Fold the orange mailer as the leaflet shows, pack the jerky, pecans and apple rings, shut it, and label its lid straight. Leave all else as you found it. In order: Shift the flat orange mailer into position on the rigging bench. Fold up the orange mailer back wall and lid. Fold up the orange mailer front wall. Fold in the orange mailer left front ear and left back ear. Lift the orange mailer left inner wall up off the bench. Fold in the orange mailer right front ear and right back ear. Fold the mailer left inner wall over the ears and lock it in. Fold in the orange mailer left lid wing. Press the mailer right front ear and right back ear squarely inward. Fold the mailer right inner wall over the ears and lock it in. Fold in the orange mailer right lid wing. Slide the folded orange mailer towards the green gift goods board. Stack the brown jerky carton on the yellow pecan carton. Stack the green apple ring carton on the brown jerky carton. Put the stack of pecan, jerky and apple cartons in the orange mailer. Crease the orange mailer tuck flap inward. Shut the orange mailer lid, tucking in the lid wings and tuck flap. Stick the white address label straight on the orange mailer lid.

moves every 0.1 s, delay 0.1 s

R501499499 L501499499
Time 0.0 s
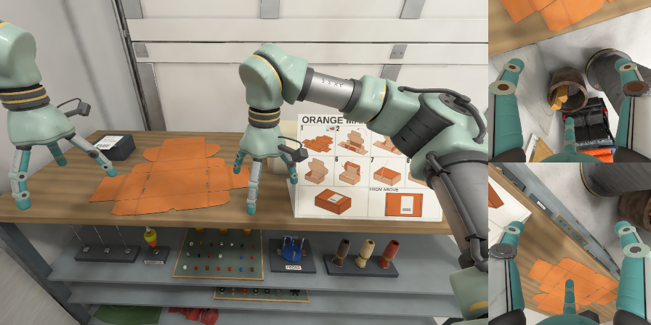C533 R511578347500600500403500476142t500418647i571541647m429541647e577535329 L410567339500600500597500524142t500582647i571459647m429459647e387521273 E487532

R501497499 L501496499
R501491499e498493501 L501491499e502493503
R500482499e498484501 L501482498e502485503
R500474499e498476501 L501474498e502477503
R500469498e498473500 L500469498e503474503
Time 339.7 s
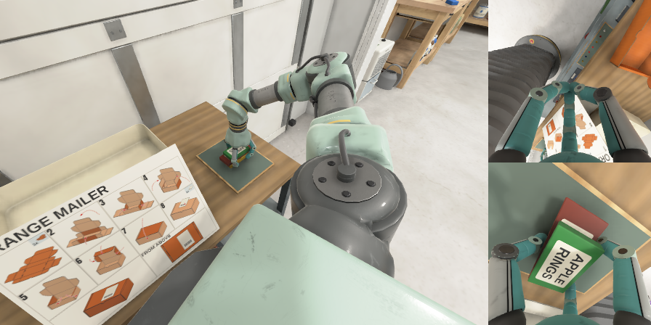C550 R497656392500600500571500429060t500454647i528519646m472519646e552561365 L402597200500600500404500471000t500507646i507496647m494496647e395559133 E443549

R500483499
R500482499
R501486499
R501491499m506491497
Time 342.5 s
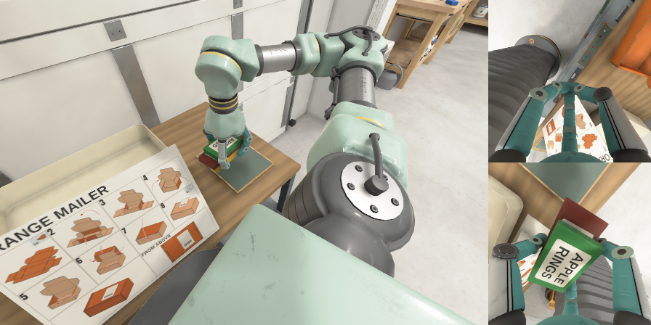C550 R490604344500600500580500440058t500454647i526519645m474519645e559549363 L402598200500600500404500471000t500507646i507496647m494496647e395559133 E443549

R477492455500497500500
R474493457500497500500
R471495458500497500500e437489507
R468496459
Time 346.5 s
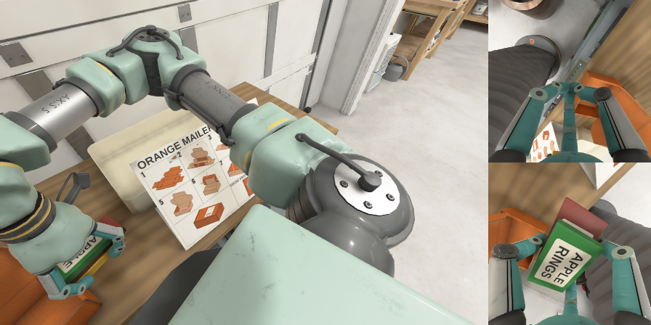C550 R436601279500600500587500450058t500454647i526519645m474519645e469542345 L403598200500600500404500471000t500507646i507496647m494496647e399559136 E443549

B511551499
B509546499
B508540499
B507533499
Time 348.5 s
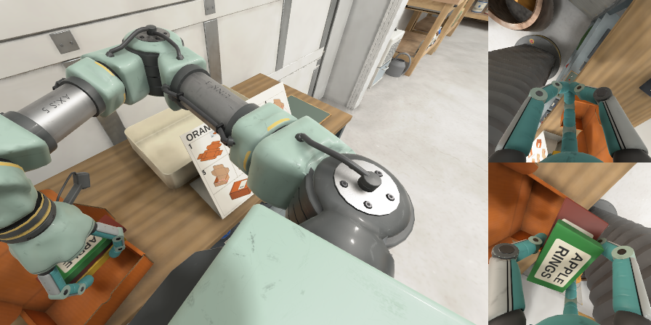C550 R436601279500600500587500450058t500454647i526519645m474519645e466542342 L402598200500600500404500471000t500507646i507496647m494496647e396559134 E443549

E529506
E560511
E594517
E622521
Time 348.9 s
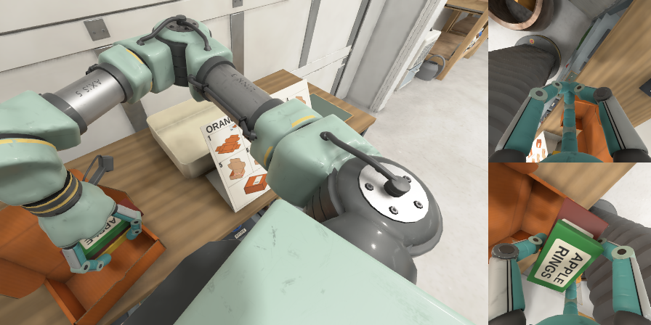C551 R444600289500600500578500438058t500454647i526519645m474519645e483542347 L399597216500600500401500485000t500507646i507496647m494496647e383558151 E452550

E639525
E644525
E635524
E613520
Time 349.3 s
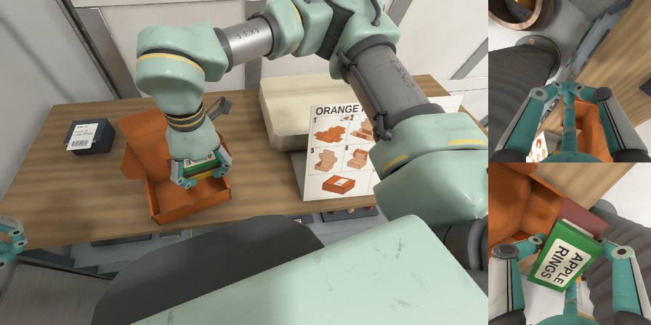C557 R486598313500600500531500405058t500454647i526519645m474519645e551540340 L408595276500600500409500542000t500507646i507496647m494496647e359556231 E485556

E581514
hold
hold
hold
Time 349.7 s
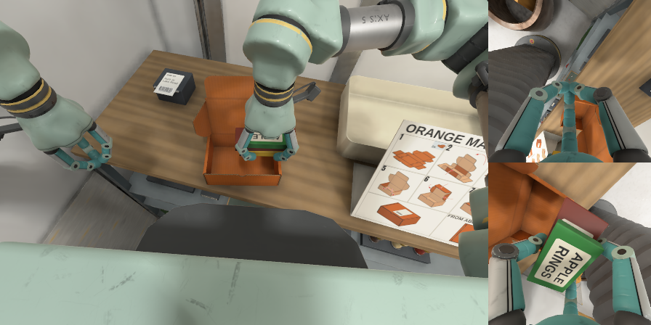C561 R514597314500600500498500400058t500454647i526519645m474519645e585539318 L429594306500600500429500570000t500507646i507496647m494496647e368555280 E505560

hold
hold
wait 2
R493513509
R486528520
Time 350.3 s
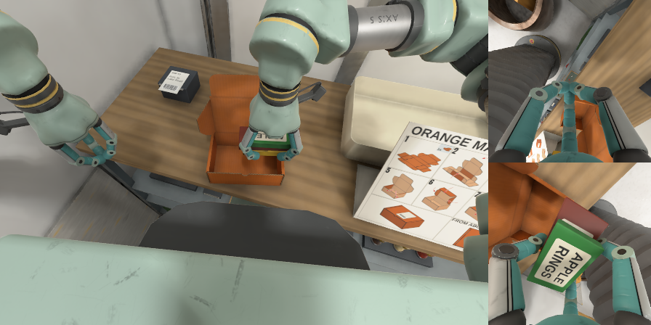C561 R515597314500600500496500400058t500454647i526519645m474519645e586539317 L430594307500600500430500571000t500507646i507496647m494496647e368555282 E505560

R480539527500501500500
R480540528
R480540527
R482539525
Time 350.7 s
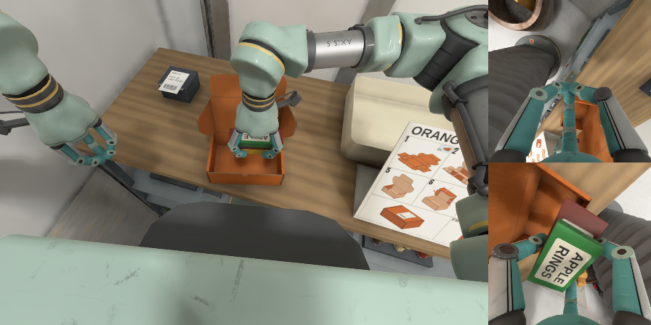C561 R508612324500600499495499400058t500454647i526519645m474519645e579547320 L430594307500600500430500571000t500507646i507496647m494496647e368555282 E505560

R485539520501501500500
R490539516
R495539510
R498539506
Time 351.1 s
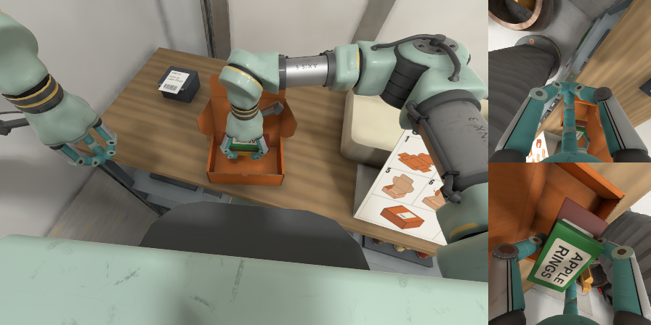C561 R503627332500600500495500400058t500454647i526519645m474519645e572556321 L430594307500600500430500571000t500507646i507496647m494496647e368555282 E505560

R500539504
R501539503
R501538502
R501535501
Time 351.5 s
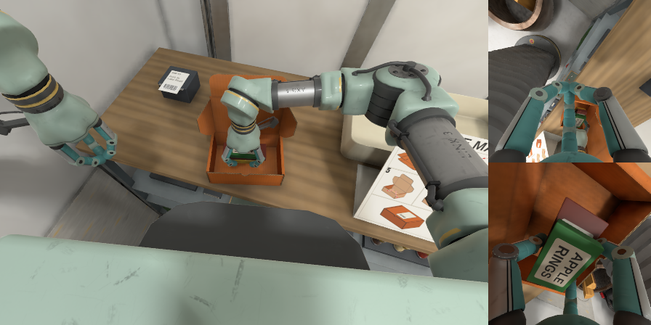C561 R502643334500600500495500400058t500454647i526519645m474519645e569567320 L430594307500600500430500571000t500507646i507496647m494496647e368555282 E505560

R501526501
R501517500
R501511499
R501509499
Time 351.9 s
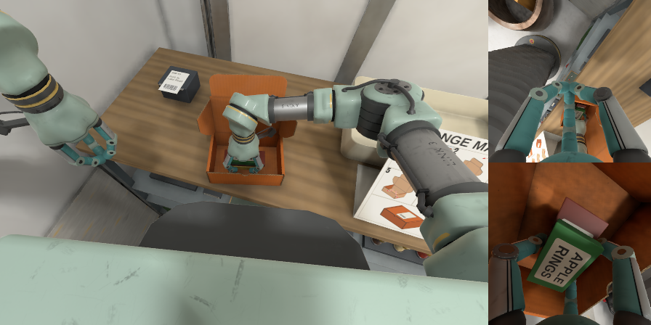C561 R502653335500600500495500400058t500454647i526519645m474519645e568574318 L430594307500600500430500571000t500507646i507496647m494496647e368555282 E505560

R501505499
hold
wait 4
R502499499
hold
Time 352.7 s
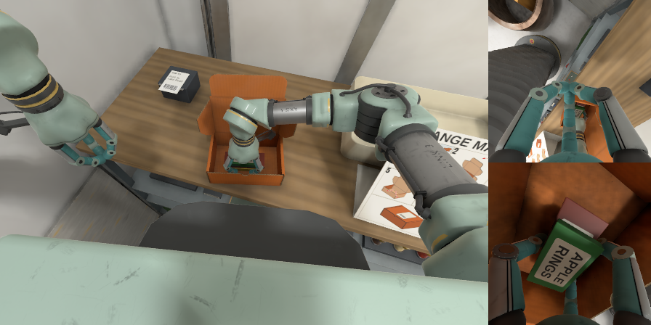C561 R502655335500600500495500400058t500454647i526519645m474519645e568576318 L430594307500600500430500571000t500507646i507496647m494496647e368555282 E505560

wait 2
Rt500511498i495494498m505494498
Rt500504500i498498500m502498500
Rt500499500i501500500m499500500
Rt500498500i502501500m498501500
Rt500497500i503501500m497501500
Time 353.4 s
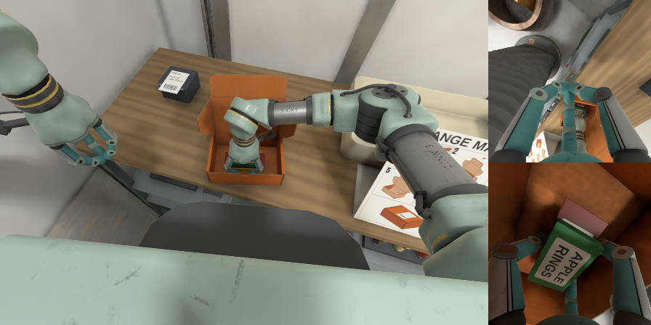C561 R503655335500600500495500400061t500451647i527520646m473520645e568576318 L430594307500600500430500571000t500507646i507496647m494496647e368555282 E505560

Rt500496500i504502500m496502500
Rt500489500i518508501m482508501
Rt500489500i520508501m480508501
Rt500494499
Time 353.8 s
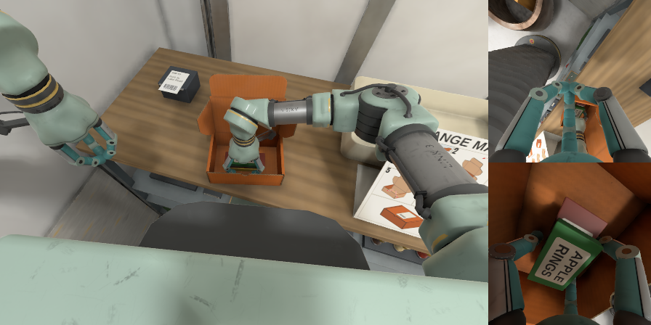C561 R502655335500600500495500400081t500444647i537525647m463525647e568576318 L430594307500600500430500571000t500507646i507496647m494496647e368555282 E505560

Rt500501500
Rt500503500
Ri502500500
Rm499500500
hold
R501497498
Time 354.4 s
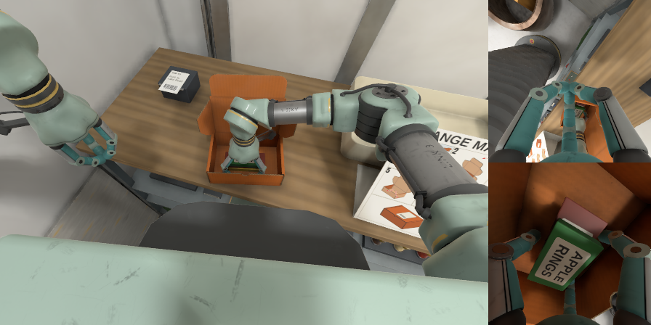C561 R503655335500600500495500400098t500443647i549529647m451529647e568576318 L430594307500600500430500571000t500507646i507496647m494496647e368555282 E505560

R501489498
R501480499
R501474499
R501472499
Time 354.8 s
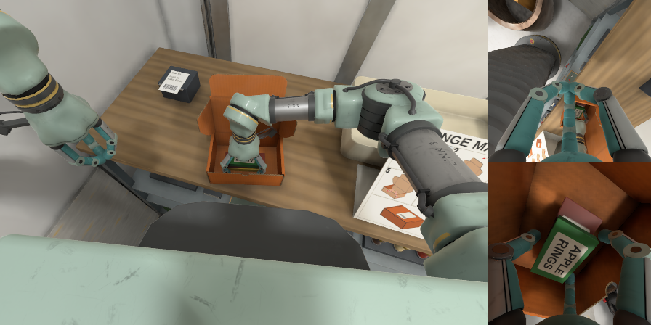C561 R503651335500600500495500400098t500443647i549529647m451529647e568574318 L430594307500600500430500571000t500507646i507496647m494496647e368555282 E505560

R501470498
R500468497
R500465495
R500463493
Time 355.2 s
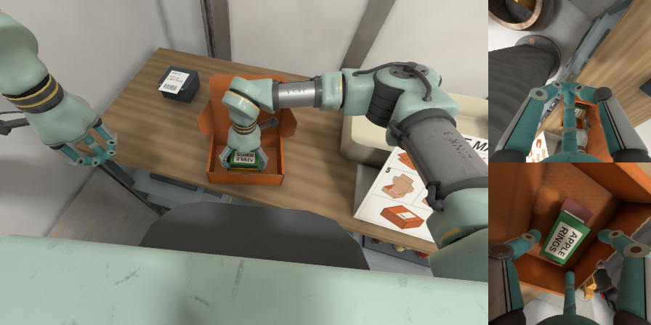C561 R502640335500600500494500400098t500443647i549529647m451529647e570567320 L430594307500600500430500571000t500507646i507496647m494496647e368555282 E505560

R500460492
R501462492
R501474495
R501488497
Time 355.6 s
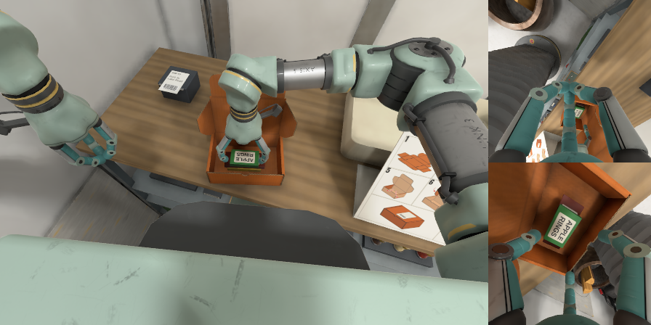C561 R502625332500600501495501400098t500443647i549529647m451529647e571556321 L430594307500600500430500571000t500507646i507496647m494496647e368555282 E505560

hold
hold
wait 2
Re500498500
Re498486501
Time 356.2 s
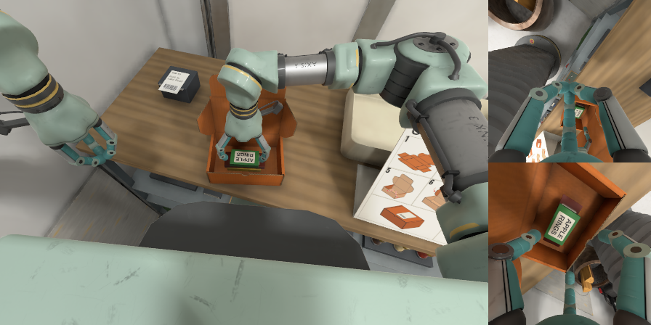C561 R502625332500600500495500400098t500443647i549529647m451529647e571556321 L430594307500600500430500571000t500507646i507496647m494496647e368555282 E505560

Re495474502
Re492468501
Re489468501
Re487468500
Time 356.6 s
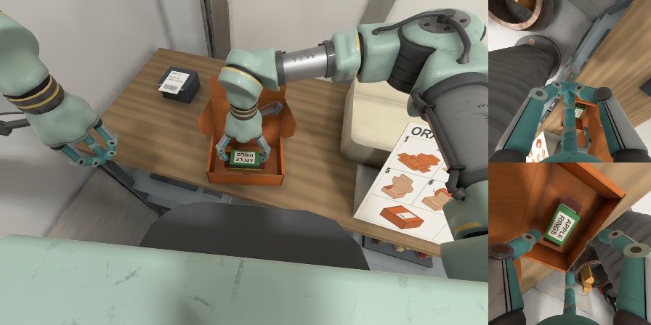C561 R502625332500600500495500400098t500443647i549529647m451529647e570548322 L430594307500600500430500571000t500507646i507496647m494496647e368555282 E505560

Re491474499
hold
hold
hold
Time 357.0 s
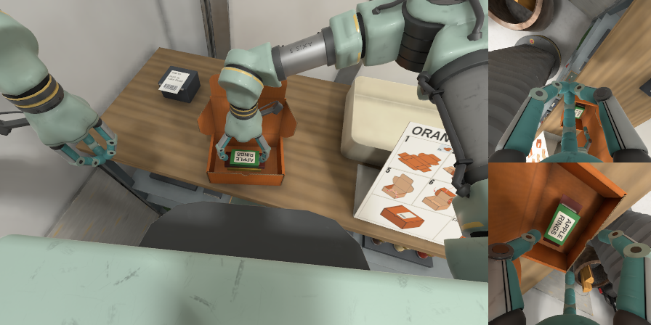C561 R502625332500600500495500400098t500443647i549529647m451529647e567538321 L430594307500600500430500571000t500507646i507496647m494496647e368555282 E505560

hold
hold
R503481500500507500500t500503500i497498500m503498500 L506505506498495495500
R505463500500515500500t500505500i496498500m504497500 L510512513496491489500
R506451501500520500500i496498500m504497500 L514517518495488485500
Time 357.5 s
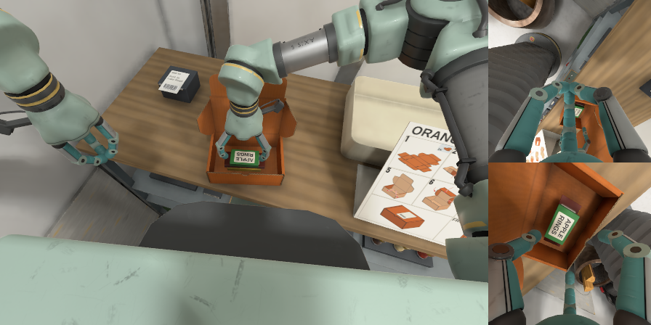C561 R503621332500600500489500401095t500444647i548528647m452528647e567537321 L431595309503600499427503568000t500507646i507496647m494496647e368556282 E505560

R506451501500521500500i496498500m504497500 L514517518495487484500
R505453502500521500500t500502500i496497500m504497500 L514517518495487484500
R504456503500520500500t500502500i496497500m504497500 L514517518495488485500
R503460504500520500500t500504500i496497500m504498500 L514517518495488485500
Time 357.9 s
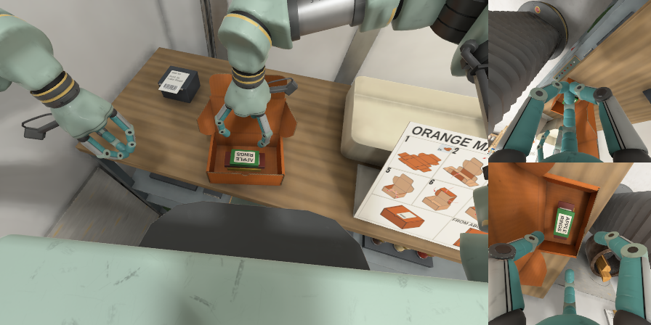C561 R505601333500600500460500408084t500448647i543525647m458524647e571524318 L437603317527596493419526553000t500507646i507496647m494496647e368564279 E505560

R502463506500520500500t500504500i496498500m505498500 L514517518495487485500
R501465506500521500500t500505500i496498500m504498500 L514517518495487484500
R500466506500521500500t500505500i496498500m504498500 L515518518496487484500
R500467506500520500500t500505500i496498500m504497500 L515518518496488485500
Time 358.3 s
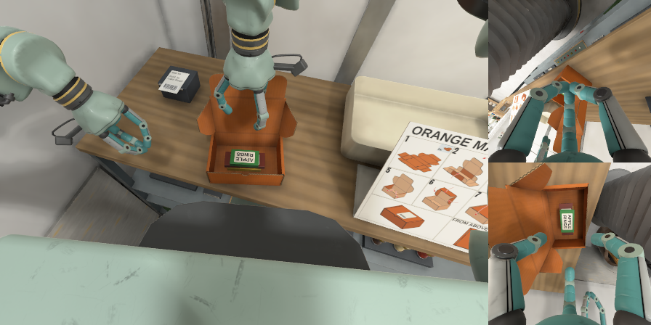C561 R505590336500600500440500420074t500453647i539522647m462522647e571518316 L442609323544589493419543539000t500507646i507496647m494496647e369569278 E505560

R500469508500519500500t500505500i496498500m504497500 L515517517495488486500
R501474512500517500500t500505500i496497500m504497500 L518517514496488487500
R501480516500515500500t500505500i495497500m504498500 L522517510496489489500
R502488521500512500500t500505500i495497500m505498500 L527517505497490492500
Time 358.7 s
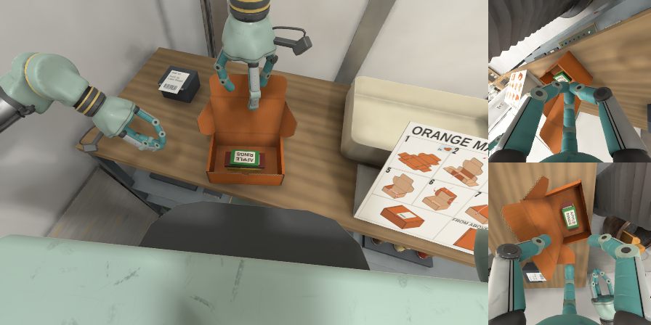C561 R505579340500600500422500437063t500460647i535520647m466519647e570513314 L449615330561579496423560524000t500507646i507496647m494496647e371577277 E505560

R502494526500510500500t500506500i495498500m505498500 L530516501498491494500
R502498529500509500500t500506500i495497500m504498500 L533516498499491496500
R502499530501508500500t500506500i495497500m504497500 L534516497499491497500
R502499530501507500500t500506500i495497500m504497500 L535516496498491497500
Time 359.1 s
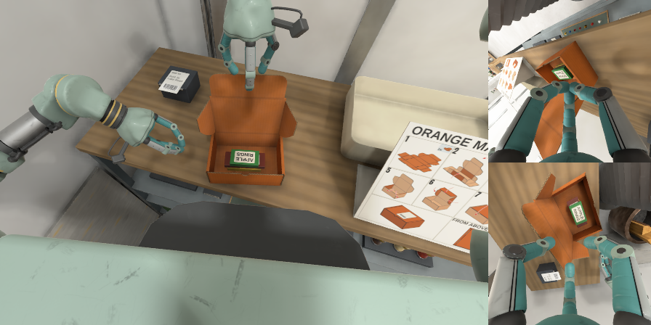C561 R505577352500600500414500449048t500468647i528516647m472516647e565513315 L461623331567574502426566511000t500507646i507496647m494496647e376589277 E505560

R502500528501507500500t500506500i495497500m504497500 L534515496498492497500
R501500518t500506500i495497500m504498500 L535515495498492497500
R501499508t500506500i495497500m505498500 L533515496499492497500
Rt500506500i495497500m505498500 L523510496
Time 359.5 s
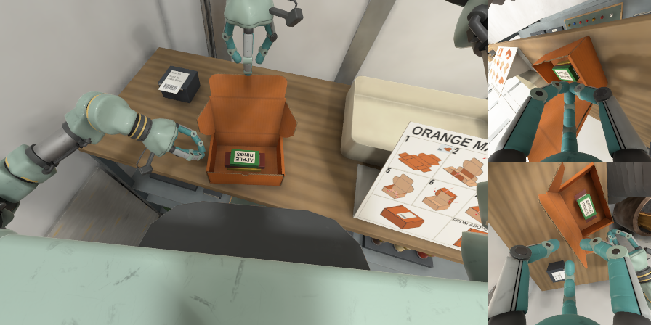C561 R505578360500600500411500454037t500474647i523513647m476514647e561515316 L473628330569572506428569503000t500507646i507496647m494496647e381596278 E505560

Rt500506500i495497500m504497500 L510503498500497499500
Rt500506500i495497500m504497500 L502499499
Rt500506500i495497500m504497500
Rt500506500i495497500m505498500
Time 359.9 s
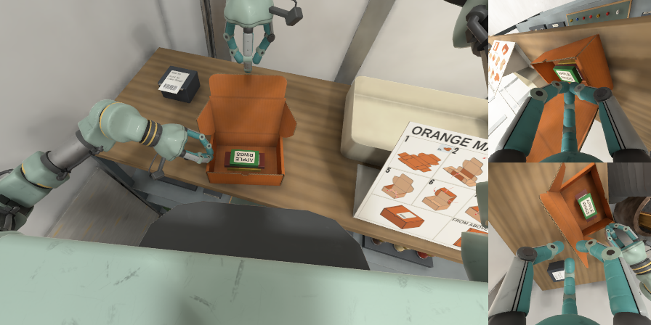C561 R505577360500600500411501454023t500482647i517510647m481511647e560515316 L476630330570571509429570500000t500507646i507496647m494496647e384600278 E505560

R501499498t500506500i495497500m505498500
Rt500506500i495497500m505497500
Rt500506500i495497500m505497500
Rt500506500i495497500m505497500
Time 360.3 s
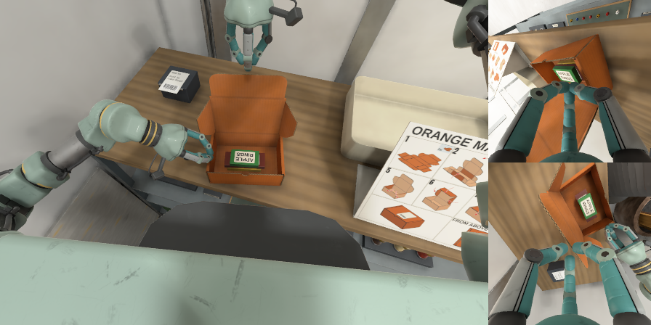C561 R505578360500600500411501454010t500489647i511506647m487508647e560515316 L476630330570571509429570500000t500507646i507496647m494496647e384600278 E505560

Rt500506500i495497500m505497500
R501503499i494497499m505497499 L501502498
R501508501i495497499m505497499 L501507498
R501512502i497498498 L501511498
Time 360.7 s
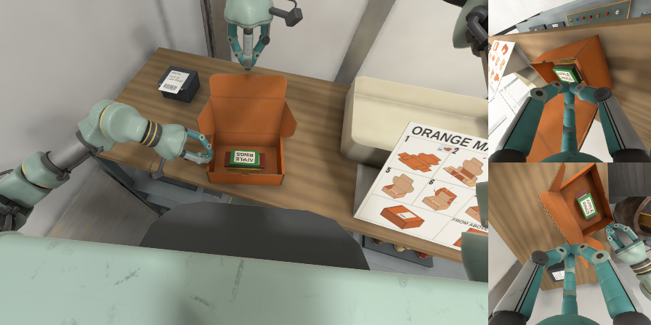C561 R505578360500600500411501454000t500494648i507505648m492505647e560515316 L476631330570571509429570500000t500507646i507496647m494496647e384600278 E505560

R501513502t500506497i493495496m505497497 L501512498
R501511501t500505497i494496496 L501510498
R501508499t500505497i493496496m505497497 L501509498
R501504499t500505497i493495496 L501508499
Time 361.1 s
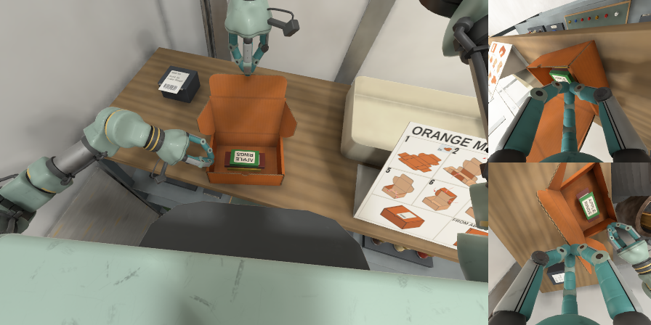C561 R505583361500600500411500454000t500494648i507505648m493505647e560518317 L477636329570571509429570500000t500507646i507496647m494496647e384602276 E505560

R501504498 L501508499
Rt500506497i492495496m506496497 L501508499t500497499i494504496m506504496
Rt500513494i486491491m513492492 Lt500488493i480513485m519512485
Rt500509497i491494495m508495496 Lt500480485i469520471m530519471
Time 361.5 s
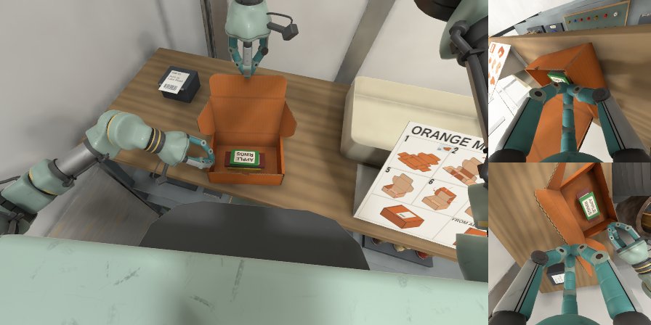C561 R505584361500600501411501454000t500494647i506505648m493505647e560519318 L476637330570571509429571500000t500503644i506493647m494493647e385603276 E505560

Lt500478482i466522466m533521466
Rt500508496 Lt500480483i468521467m532520467
Lt500486489i474518476m525517477
R501501492 Lt500492494i481513484m518513485
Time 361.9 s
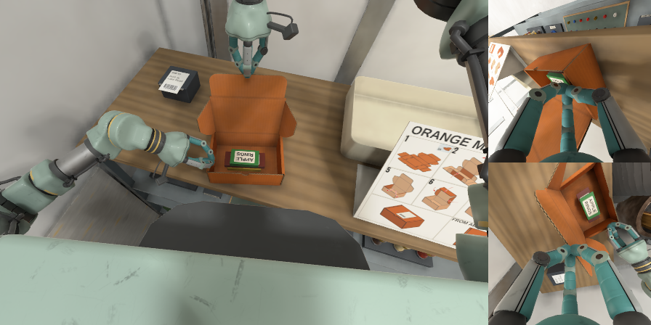C561 R505584362500600501411501454000t500495648i506505648m493505647e560519318 L476638330570571509429570500000t500501642i505494646m495493646e385603276 E505560

R500502482500499500500 Lt500498498i488508492m511508492
R500502475 Lt500510504i501501502m497500502
R500503472 Lt500510504i501501502m497499502
R500504472t500506496m507495496 Lt500510504
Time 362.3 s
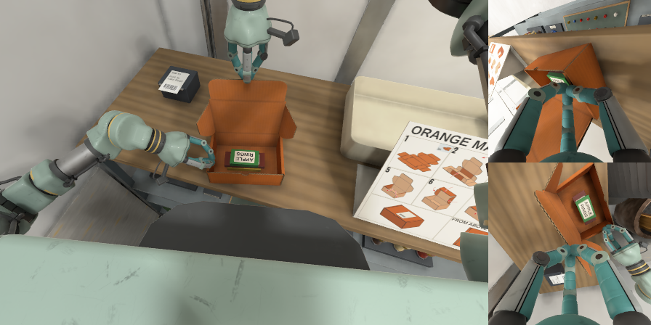C561 R504584356500600501411501454000t500496647i506505647m493505647e563518317 L476638330570571509429570500000t500502641i507493647m493492647e385603276 E505560

R500506472m508495495 Lt500510505m500501501
R500507473t500508495i489492493m510494494 Lt500511505m501502500
R500507474t500510495i487491492m512493493 Lm502503499
R500507479t500511494i486491491m513492492 Lt500509502i491506493m509507493
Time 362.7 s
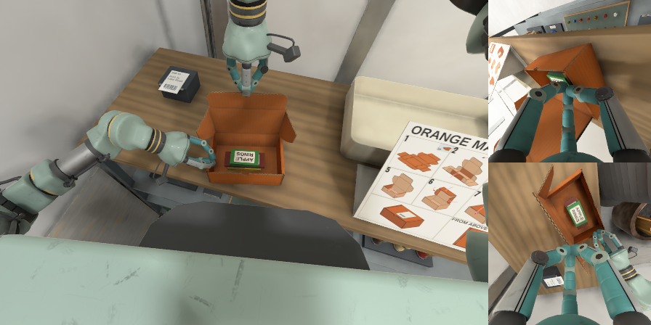C561 R504586346500600501411501454000t500495647i506505648m493504647e567517317 L476638330570571509429571500000t500503640i508493648m492492648e385603276 E505560

R501506484t500512493i485490490m514492491 Lt500498497i477514481m522514482
R501505493t500513493i484490489m515491490 Lt500488490i467520467m532519468
R501505500t500513492i483489488 Lt500486491i467519467m532519468
R501508502t500514492i482488487m516490489 Lt500486491m531519469
